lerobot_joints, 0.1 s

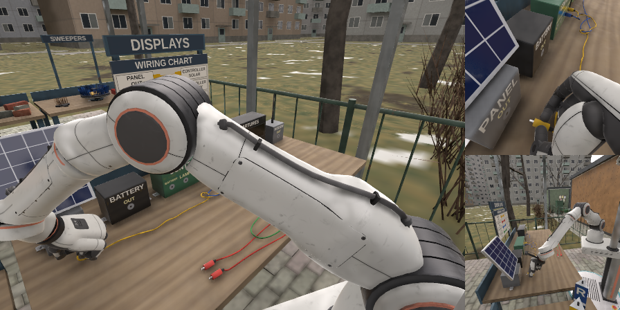R joints -57 54 73 -59 64 136, 566 546 30, 26 37 -89, 48 -85 -21, 0, tips 25 52 155, 26 81 156, 9 64 89, -15 61 79, -31 59 72. Torso joints 537. Base. Camera -66 272 594, 85 -27 -44, -31 -95 -1
{"j1.pos": -57.3, "j2.pos": 54.1, "j3.pos": 73.3, "j4.pos": -58.7, "j5.pos": 63.9, "j6.pos": 136.2, "grip.pos": 0, "thumb_x.pos": 25.0, "thumb_y.pos": 51.9, "thumb_z.pos": 154.7, "index_x.pos": 25.8, "index_y.pos": 80.8, "index_z.pos": 156.0, "middle_x.pos": 9.3, "middle_y.pos": 64.1, "middle_z.pos": 89.2, "ring_x.pos": -14.7, "ring_y.pos": 61.0, "ring_z.pos": 79.1, "little_x.pos": -31.5, "little_y.pos": 59.3, "little_z.pos": 72.1, "t1.pos": 536.6, "forward.pos": 0.0, "left.pos": 0.0, "turn_left.pos": 0.0}

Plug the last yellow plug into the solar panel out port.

{"j1.pos": -57.1, "j2.pos": 54.9, "j3.pos": 71.8, "j4.pos": -58.8, "j5.pos": 64.3, "j6.pos": 135.6, "grip.pos": 0, "thumb_x.pos": 26.0, "thumb_y.pos": 56.4, "thumb_z.pos": 152.7, "index_x.pos": 26.8, "index_y.pos": 76.3, "index_z.pos": 154.0, "middle_x.pos": 9.3, "middle_y.pos": 64.1, "middle_z.pos": 88.2, "ring_x.pos": -15.0, "ring_y.pos": 61.4, "ring_z.pos": 78.6, "little_x.pos": -30.8, "little_y.pos": 59.2, "little_z.pos": 72.1, "t1.pos": 536.6, "forward.pos": 0.1, "left.pos": -0.1, "turn_left.pos": 0.0}
